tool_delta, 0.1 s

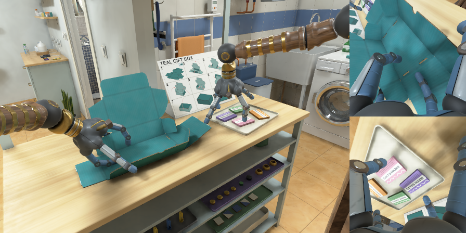R 246 470 976, 13 99 8, -54 0 84, 150, tips 0 -85 179, 146 0 158, 0 85 179, -146 0 158. L -216 469 688, 57 73 38, 55 1 -84, 195, tips 0 141 158, 35 0 179, 0 -120 174, -43 1 179. Base. Camera 1377, -2 44 90, 100 4 0

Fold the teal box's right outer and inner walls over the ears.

R521497505500498501501t500500500i500500500m500500500r500500500 L498502503499501500500t500500500i500500500m500503501r490501502 B500500500
